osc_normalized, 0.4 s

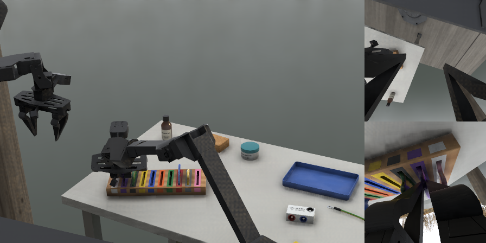R 405 39 48, 60 22 -77, -34 94 0, 5. L 275 186 223, 5 5 -100, 2 100 5, 66. Camera -889 -720 941, 82 36 -44, 38 -92 -5

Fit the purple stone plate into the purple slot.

[0.000, 0.004, -0.011, 0.006, 0.001, -0.002, 0.40, 0.000, 0.000, 0.000, 0.000, 0.000, 0.000, -1.00]
